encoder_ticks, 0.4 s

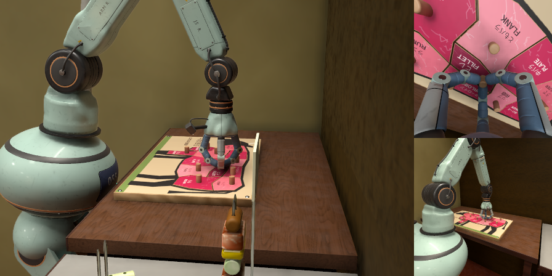R joints 5 23 124 2 25 -104, 377 -36 27, 0 0 -100, -13 99 0, 10, tips 0 -13 132, 11 6 132, -11 6 132. Torso joints 277. Base. Camera 524 -1312 424, -14 96 -24, 99 14 0
2107,2308,3462,2068,2335,862,10,0,-13,132,11,6,132,-11,6,132,277,0,0,2048

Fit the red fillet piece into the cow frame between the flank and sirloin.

2107,2308,3462,2068,2335,862,28,0,-22,132,19,11,132,-19,11,132,277,0,0,2048
